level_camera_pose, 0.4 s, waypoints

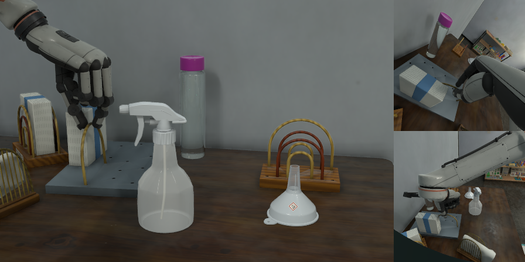R -214 270 1039, 7 100 -1, 99 -7 -14, 0, tips 21 52 177, 22 82 178, 9 62 105, -14 57 94, -30 56 84. Camera 400, 0 27 96, 100 1 0
R447567510507600499599493486000t500500500i500500500m500500500r500500500l500500500

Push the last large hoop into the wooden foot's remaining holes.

R446568510508600499599492485000t500505500i501495500r500500499
